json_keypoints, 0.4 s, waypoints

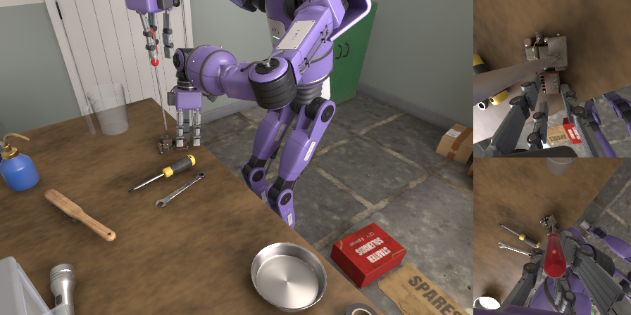R 520 23 317, 0 0 -100, -92 -39 1, 18. L 470 52 27, 19 15 -97, -31 -93 -21, 30. Camera 844 865 612, -46 -65 -60, -82 57 0
{"right": {"points": [520.1, 23.5, 437.0, 537.1, 30.4, 316.9, 501.9, 15.4, 317.1]}, "left": {"points": [447.9, 33.0, 143.7, 462.4, 28.3, 22.1, 477.9, 74.8, 32.4]}}

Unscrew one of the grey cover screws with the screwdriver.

{"right": {"points": [520.6, 23.1, 435.5, 529.6, 25.8, 315.5, 511.0, 18.6, 315.5]}, "left": {"points": [447.9, 32.5, 144.0, 463.4, 30.5, 23.0, 477.1, 71.5, 32.1]}}
